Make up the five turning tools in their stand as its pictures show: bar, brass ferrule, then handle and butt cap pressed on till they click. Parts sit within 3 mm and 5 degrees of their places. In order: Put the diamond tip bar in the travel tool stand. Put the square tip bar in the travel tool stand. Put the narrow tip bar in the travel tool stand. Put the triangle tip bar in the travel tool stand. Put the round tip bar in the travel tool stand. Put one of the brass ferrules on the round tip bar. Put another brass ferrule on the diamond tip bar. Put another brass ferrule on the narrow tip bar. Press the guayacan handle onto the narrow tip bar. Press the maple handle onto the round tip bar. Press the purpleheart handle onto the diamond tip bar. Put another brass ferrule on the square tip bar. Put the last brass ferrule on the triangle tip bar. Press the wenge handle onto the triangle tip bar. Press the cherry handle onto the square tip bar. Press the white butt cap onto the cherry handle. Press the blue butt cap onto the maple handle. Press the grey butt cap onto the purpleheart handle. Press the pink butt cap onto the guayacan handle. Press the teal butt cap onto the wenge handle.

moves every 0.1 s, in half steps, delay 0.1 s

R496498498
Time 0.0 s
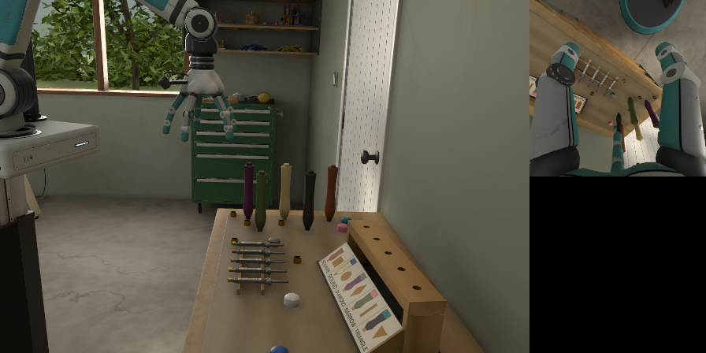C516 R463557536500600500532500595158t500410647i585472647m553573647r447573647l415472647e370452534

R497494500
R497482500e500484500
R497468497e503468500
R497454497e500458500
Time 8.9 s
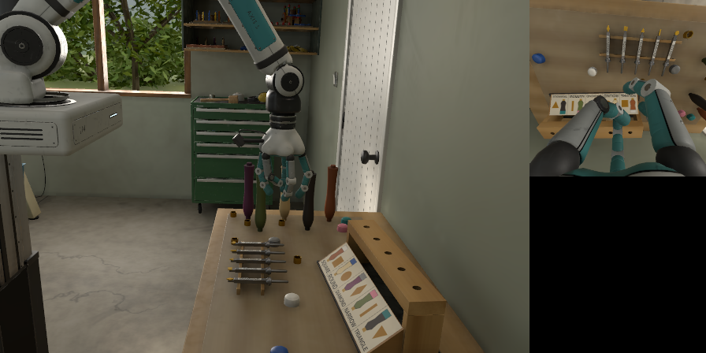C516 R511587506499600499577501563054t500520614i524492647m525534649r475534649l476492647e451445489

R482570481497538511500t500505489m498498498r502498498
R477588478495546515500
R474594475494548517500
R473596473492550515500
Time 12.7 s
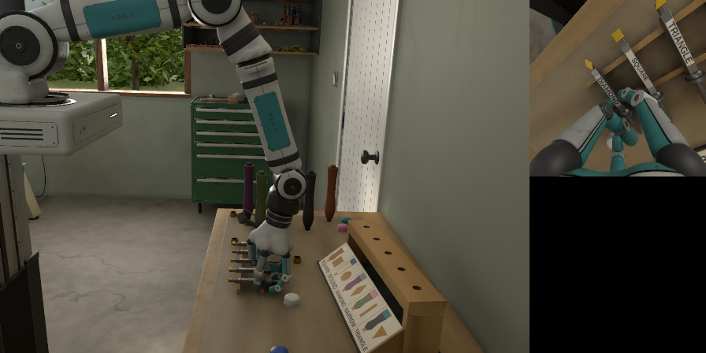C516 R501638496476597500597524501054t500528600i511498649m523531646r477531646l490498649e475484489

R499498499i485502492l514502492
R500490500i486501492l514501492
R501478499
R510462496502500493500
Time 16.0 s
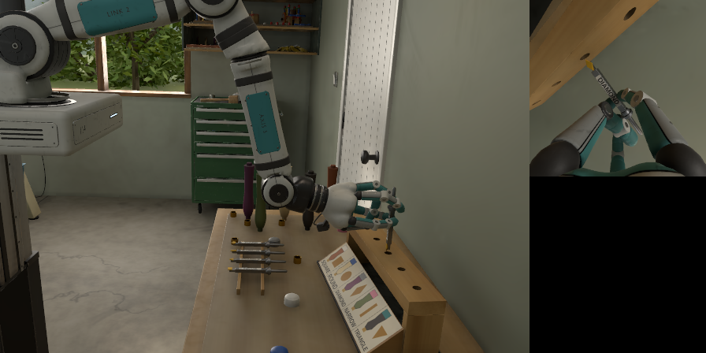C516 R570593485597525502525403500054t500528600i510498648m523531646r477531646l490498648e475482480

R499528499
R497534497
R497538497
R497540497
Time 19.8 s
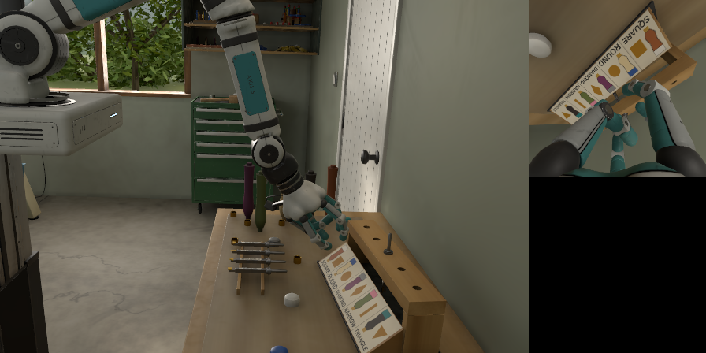C516 R535611497550586506587450497054t500528600i523493647m523531646r477531646l477493647e465462487

R422530528498498554500
R422528528497498552500
R424530530497498552500
R425530528494498552500
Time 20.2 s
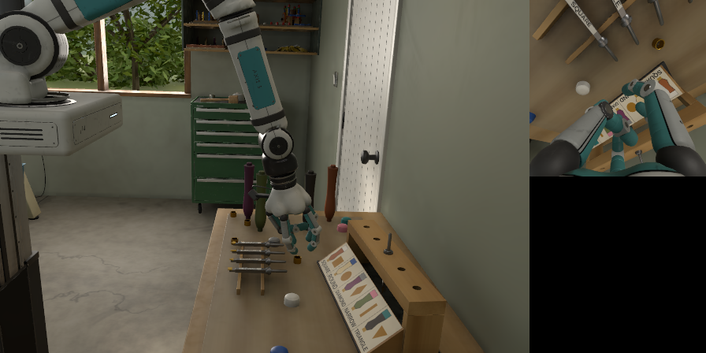C516 R518618504514599505599486499054t500528600i523493647m523531646r477531646l477493647e466465491

R430528527494498549500
R443524520494498541500
R456520514497498530500
R474520507499498517500
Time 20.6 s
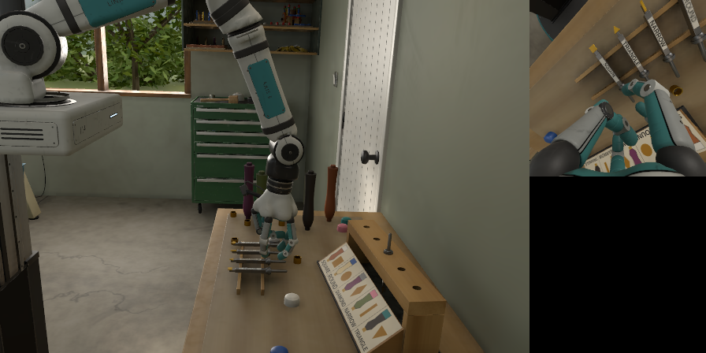C516 R504624509481598500598519501054t500528600i523493647m523531646r477531646l477493647e469473496

R489518502
R496510498
R497502497500500500500
hold
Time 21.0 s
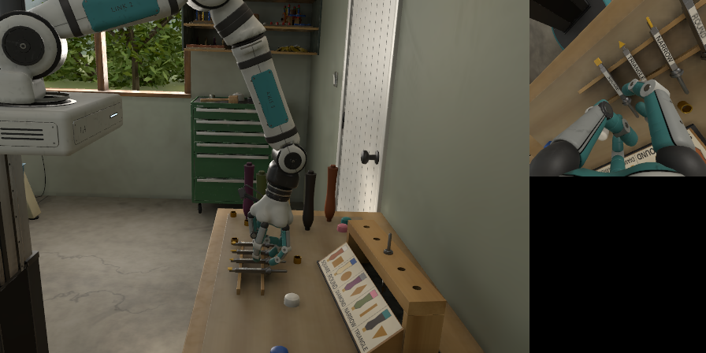C516 R501627510476597500597524501054t500528600i523493647m523531646r477531646l477493647e470476496

hold
R497510497
R497522497
R497532497
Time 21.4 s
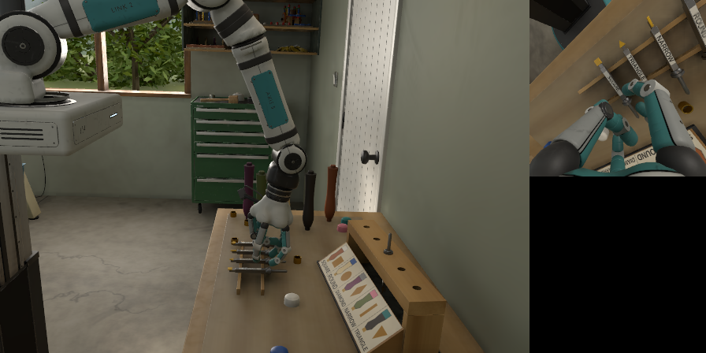C516 R501629510476597500597524501054t500528600i523493647m523531646r477531646l477493647e471478496

R499534499
R497532497
R499524499
R499514499
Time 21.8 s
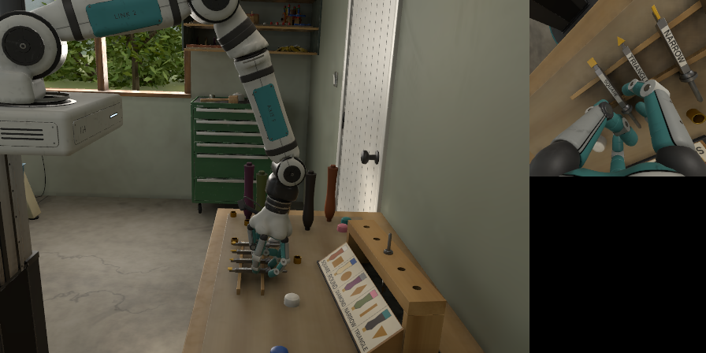C516 R501636510476597500597524501054t500528600i523493647m523531646r477531646l477493647e473484497

R497508497
R499502499
hold
hold
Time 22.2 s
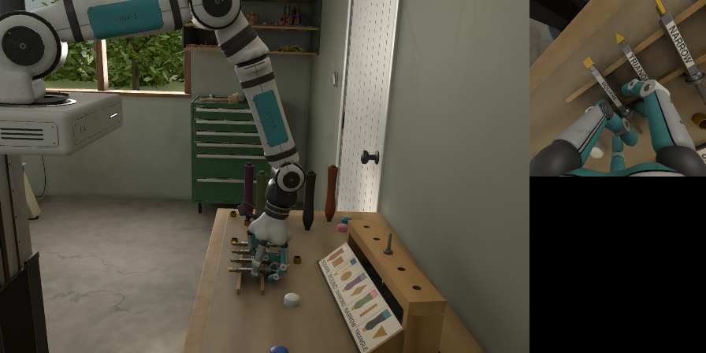C516 R501638510476597500597524501054t500528600i523493647m523531646r477531646l477493647e473485497

hold
Ri493502500l507502500
hold
Ri493502500l507502500
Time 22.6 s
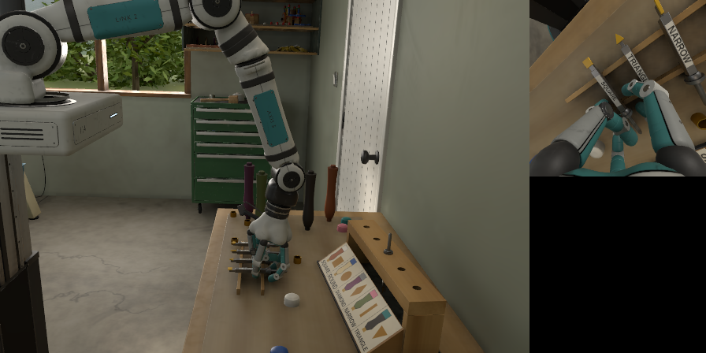C516 R501638510476597500597524501054t500528600i519494647m523531646r477531646l481494647e473485497

Ri493502500l507502500
Ri493502499l507502499
Ri493502499l507502499
Ri494502499l506502499
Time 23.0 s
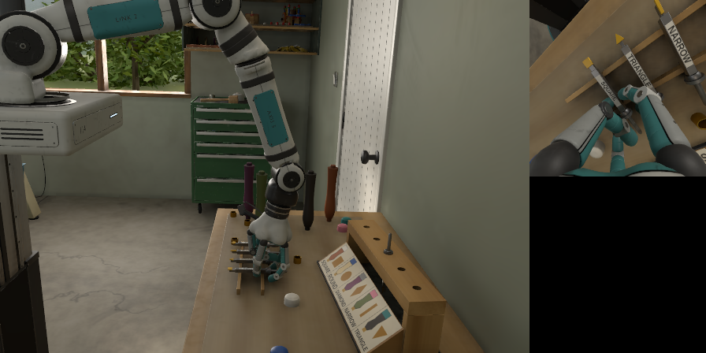C516 R501638510476597500597524501054t500528600i512496647m523531646r477531646l488496647e473485497

Ri493502499l507502499
Ri493502499l507502499
Rl509502497
Ri491502497l512502494
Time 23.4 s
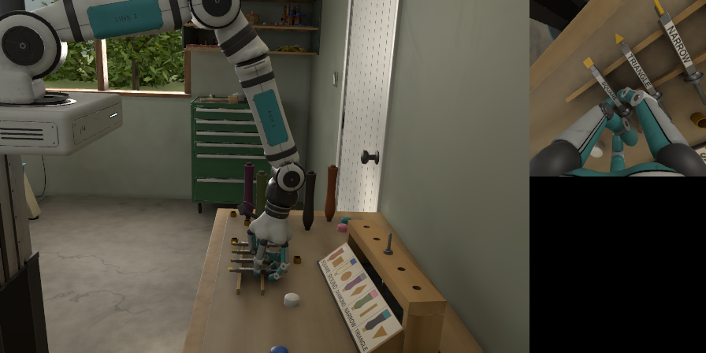C516 R501637510476597500597524501054t500528600i511497649m523531646r477531646l490497649e473485497

Ri488503494l513502493
R497500497i486503492l511500494
R497490497
R500478497
R510462502502500493500
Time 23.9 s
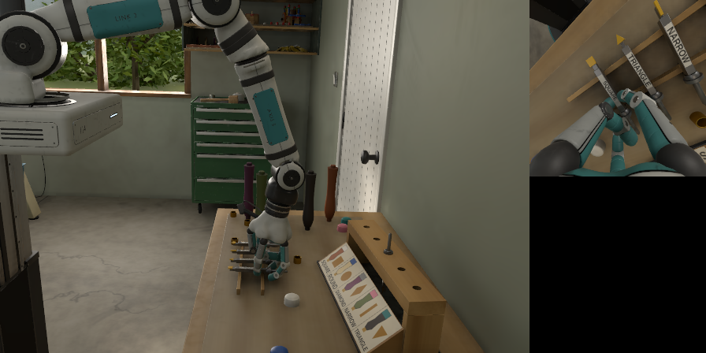C516 R501635510476597500597524501054t500528600i510498648m523531646r477531646l489497649e472483497

R522450507503498483500
R545440519505496468500
R561438528509492454500
R572432540512488445500
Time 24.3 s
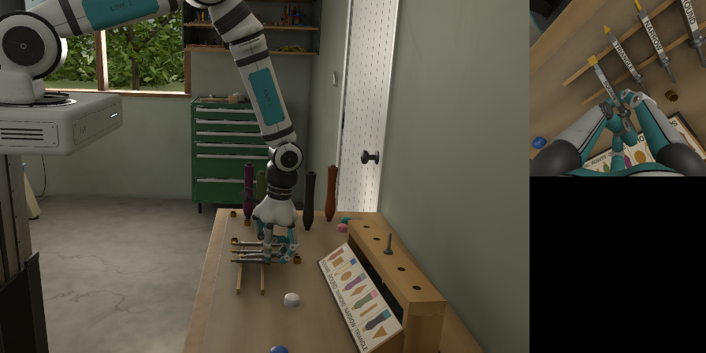C516 R511624514498600504600502505054t500528600i510498648m523531646r477531646l489497649e467471497

R576430547512488440500
R579428550512488437500
R577428548512488437500
R580428543512490437500
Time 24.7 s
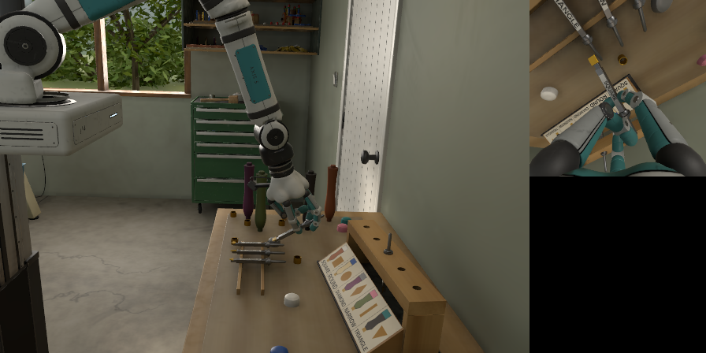C516 R529609525541590514590457512054t500528600i510498648m523531646r477531646l489497649e461461500

R585430536511492435500
R590432520511496435500
R592434502511500435500
R590444482508504435500
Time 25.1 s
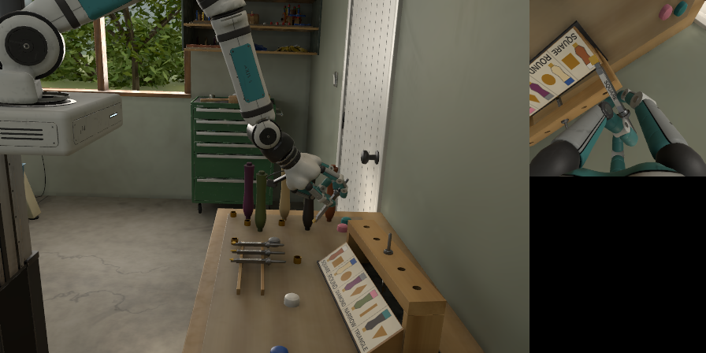C516 R550594530576561522560421510054t500528600i510498648m523531646r477531646l489497649e462463501

R583456466507508439500
R565478461503508451500
R545500466501506463500
R522516477501504477500
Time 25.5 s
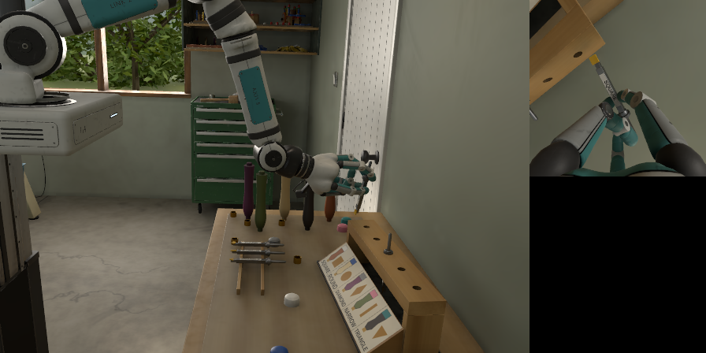C516 R565588524594529520528404505054t500528600i509498648m523531646r477531646l489496649e469475499

R508518488502502490500
R500510494502502496500
R497504497
hold
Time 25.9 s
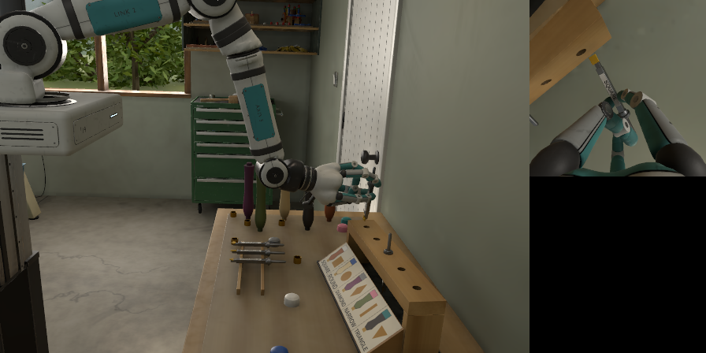C516 R566590523595524518524403504054t500528600i509498648m523531646r477531646l489496649e471480499

hold
hold
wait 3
R497498497489500497500
R497500497478500493500
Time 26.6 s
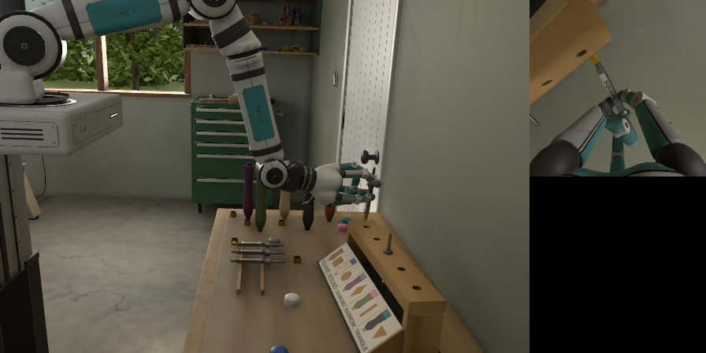C516 R566591523595524518524403505054t500528600i509498648m523531646r477531646l489496649e471481499

R497504500479500492500
R497506500485500495500
R496510498
R497514497
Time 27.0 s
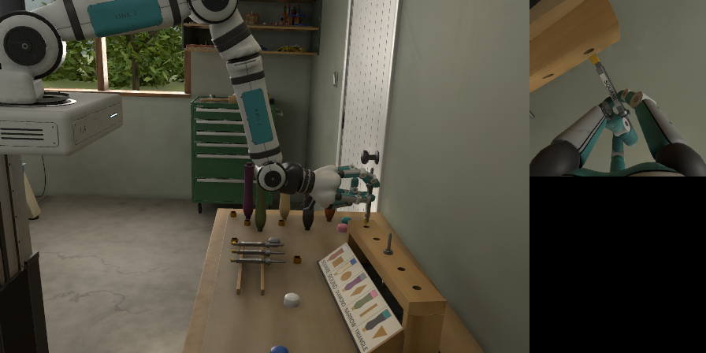C516 R566592523596523515520404519054t500528600i509498648m523531646r477531646l489496649e471483501

R497516497
R497516497
R499524499
R499536499
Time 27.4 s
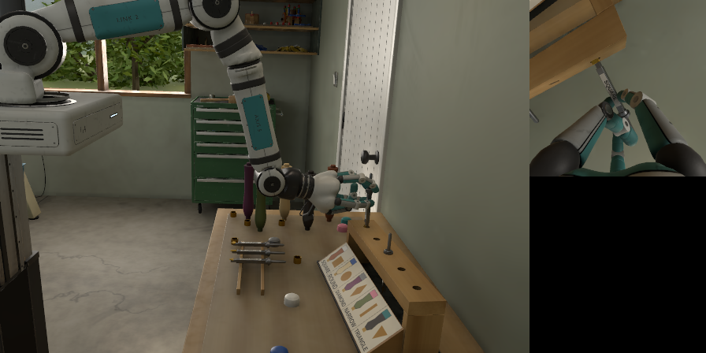C516 R566596523596523515520404519054t500528600i509498648m523531646r477531646l489496649e472487501

R497540497
R497534497
R497524497
R497514497
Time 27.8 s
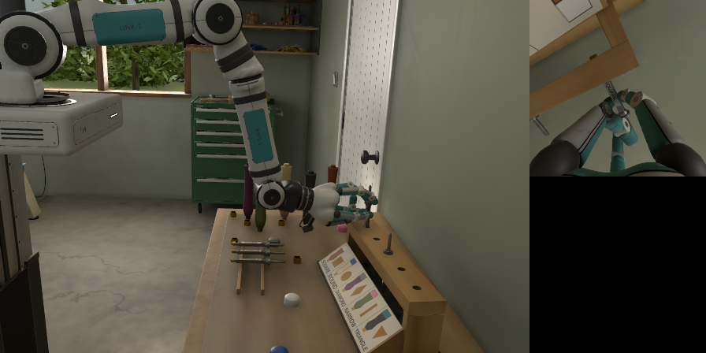C516 R566604523596523515520404519054t500528600i509498648m523531646r477531646l489496649e473495502

R497506497
hold
hold
Ri507498501l493498501
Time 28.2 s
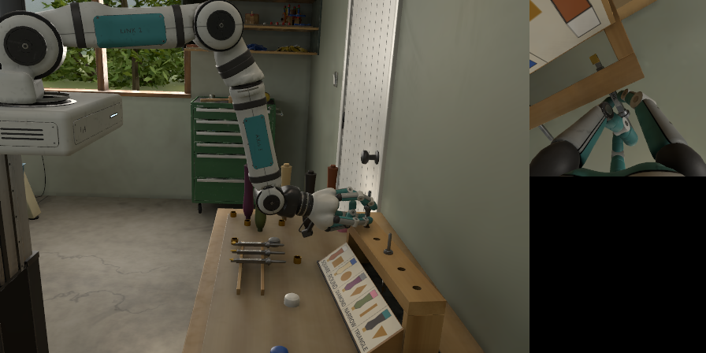C516 R566606523596523515520404519054t500528600i509498648m523531646r477531646l489496649e474496502

hold
Ri507498501l493498501
Ri507498500l493498500
Ri507498500l493499500
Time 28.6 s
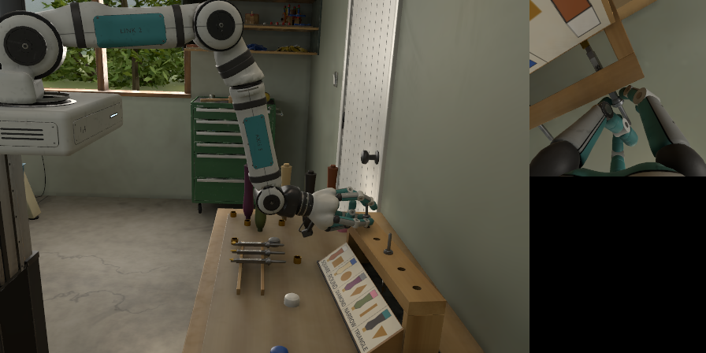C516 R566606523596523515520404519054t500528600i517496649m523531646r477531646l482494650e474496502

Ri507497500l494498500
Ri506497500l497499499
Ri503498499l499499498
Ri500499498l500500498
